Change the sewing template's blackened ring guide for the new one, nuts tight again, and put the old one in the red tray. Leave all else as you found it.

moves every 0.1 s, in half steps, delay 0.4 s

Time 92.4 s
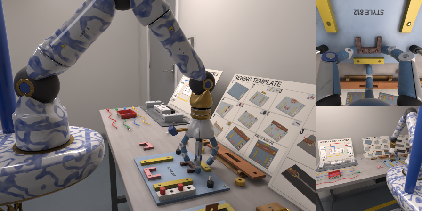C513 R529584417499600500519500598064t500459647i534520646m467519646e475462401

R500482500
R500470500
R502460501
R498438506498500499500
R490422520
R470440557503492500500
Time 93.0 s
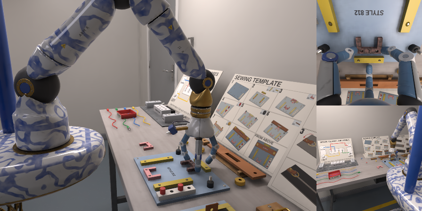C513 R529582416500600500519500598060t500460646i533520646m470517646e474461401

R453470592507486498500
R444490611507482498500
R441498616507482498500i498495499
R439500617508484496500
R439500617506484495500
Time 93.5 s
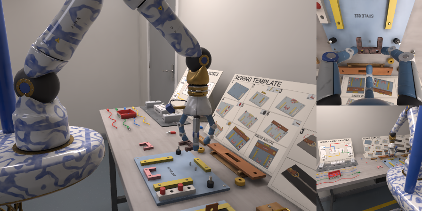C513 R526567423501600500517499599059t500461646i533521646m470517646e465453404

R441502616505482496500
R441502616508482496500
R442502614508484496500
R442500614506484495500
R441500616506482495500
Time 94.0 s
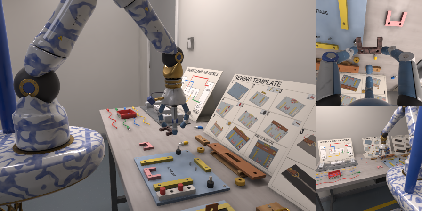C513 R512565451504600506503494600060t500461646i534520646m470517646e458449414

R441500616506482495500
R441500616506484495500
R441502616506484495500
R441500616508484493500
R441500616508484493500
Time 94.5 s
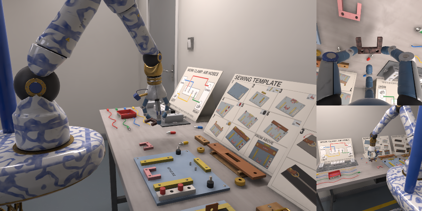C513 R494566486508599513484489598060t500461646i534520646m470517646e455450427

R441502616508484493500
R442502617506484492500
R442500617506482492500
R441500616506482492500
R441502616506484492500
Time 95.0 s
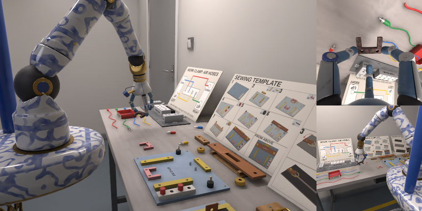C513 R478566518511598519469485594060t500461646i534520646m470517646e452456444

R443502612507486490500
R450500600508486493500
R460500583506488495500
R473500560505492494500
R484500538504494495500
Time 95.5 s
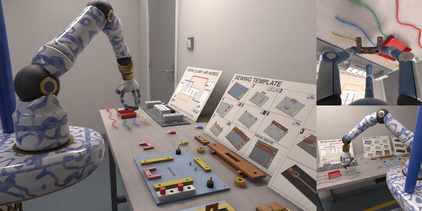C513 R462567550513596525454484587060t500461646i534520646m470517646e446468464

R494498518
hold
hold
hold
hold
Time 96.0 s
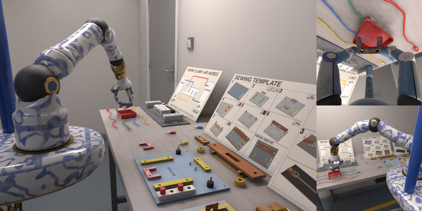C513 R452567571516594529445484582060t500461646i534520646m470517646e439480476

hold
R497506510502494501500
R493514520502488501500
R493524522500488500500
R496530519500490500500
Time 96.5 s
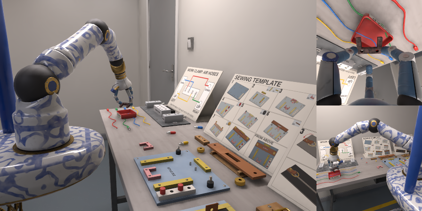C513 R452567571516594530444484581060t500461646i534520646m470517646e439480476

R499534514
R500536510
R501532506
R502526504
R502520501
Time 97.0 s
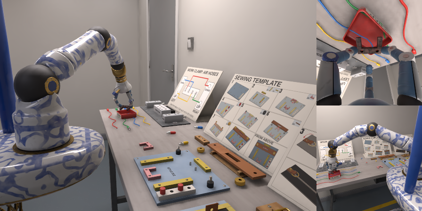C513 R450573576513594531438483576060t500461646i534520646m470517646e439487479

R500516500t500502500i497497500
Rt500501500i499499500
Rt500499500i501500500m499500500
R501500498t500499500i501501500m499501500
Rt500498500i502501500m498501500
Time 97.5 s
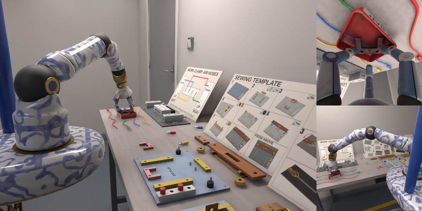C513 R451580577513594531438483576060t500461646i534520646m470517646e439493481

Rt500498500i502501500m497502500
Rt500497500i503501500m497502500
Rt500498500
Ri502501500
hold
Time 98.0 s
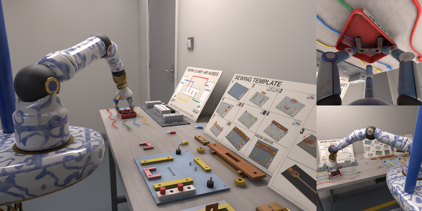C513 R451581577513594532438483576063t500459647i536521646m469518646e440493481

R500498500
R500484500
R498466499m497501500
R496452492i500499500m496502501
R494444481497498500500
R495432456493496500500t500499500
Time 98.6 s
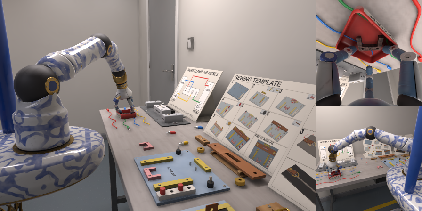C513 R451581577513594532438483576068t500457646i538522646m467519646e440493481

R497428430489492502500t500498500i501501500m497502500
R514450401489492502500t500495500i503502500m495503500
R531482378488492503500
R540500370488492503500
R541504368488492503500
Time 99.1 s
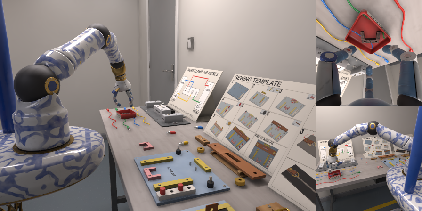C513 R450568573513595530436484576071t500457646i538522646m463521647e440482476

R541504368486492505500
R543504367485492504500
R541504368486492502500
R541504368488492503500
R543504367486490505500
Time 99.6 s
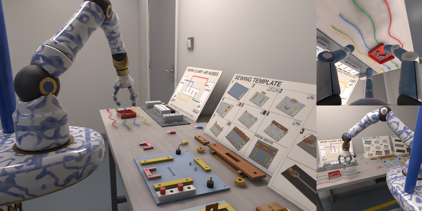C513 R457562541509597522431490572080t500452646i541524646m458524647e446461456

R544504368486490505500
R543504367486492505500
R541504368486492505500
R541506368488492503500
R541508373489492504500
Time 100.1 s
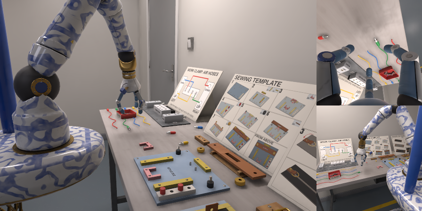C513 R468563505505599513425495566080t500452646i541524646m458524647e449450435

R533528397489494504500
R523552430492496504500
R512554464
R504542488
R500522497
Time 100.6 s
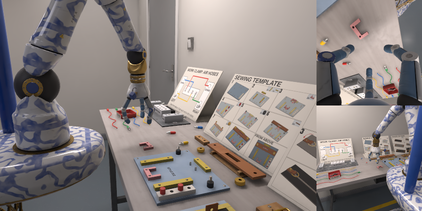C513 R479564469502600504420499561080t500452646i541524646m458524647e448444418

hold
R500500500
hold
R500500500
hold
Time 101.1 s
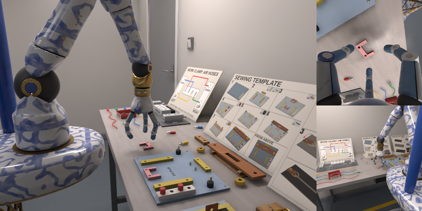C513 R482576460499600500419499559080t500452646i541524646m458524647e455448418

hold
R501518496498496499500
R500534493498494499500
R502538494500496500500
R501532496
R498520499
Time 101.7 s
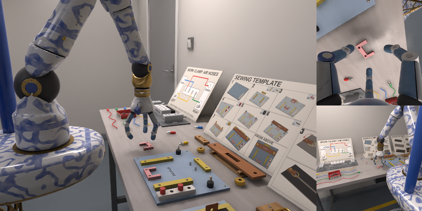C513 R482576459500600500419500559080t500452646i541524646m458524647e455448418

R500506500
hold
hold
hold
hold
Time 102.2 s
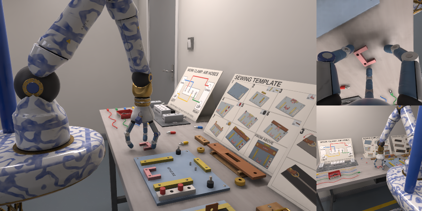C513 R482584458500600500418500557080t500452646i541524646m458524647e461452422

hold
R500500503
hold
R500500500
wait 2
R500502500
R500506500
R500510500
R500510500
R501510498
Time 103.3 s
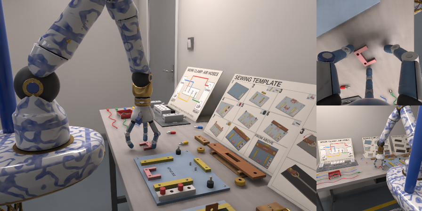C513 R482584459500600500418500557080t500452646i541524646m458524647e461452422

R500500500
R500498500
hold
hold
hold
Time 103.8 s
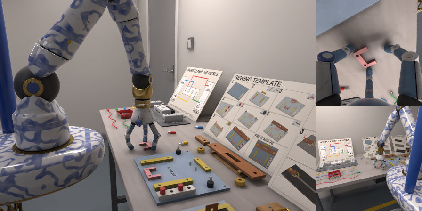C513 R482586459500600500418500557080t500452646i541524646m458524646e462453423

hold
Rt500503500i497498500m503498500
Rt500509500i492496500m508495500
Rt500512500i490494500m510494500
Rt500507500i494497500m507496500
Rt500504499i495497499m505497499
R498500499t500504499i494497499m507496499
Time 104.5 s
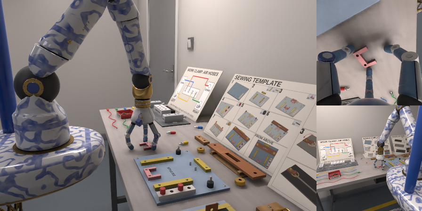C513 R482586459500600500418500557078t500453646i540523646m459524646e462453423

hold
Rt500506499i495497499m507494498
Rt500507499m506493498
hold
R500496500
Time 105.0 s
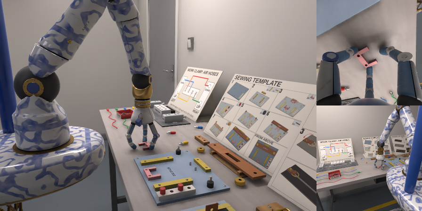C513 R482586459500600500418500557059t500461646i530517646m466521646e462453423

R500482500
R501464498
R501438498i499499500m505492499
R505416494
R527418468500504500500
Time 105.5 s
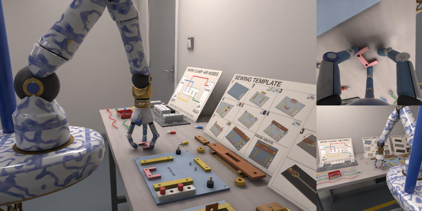C513 R482585459500600500418500557056t500462647i526515645m468521646e461453423

R552436437502506501500
R574466415500508503500
R582494404499508502500
R586506399500508500500
R584508398500510500500
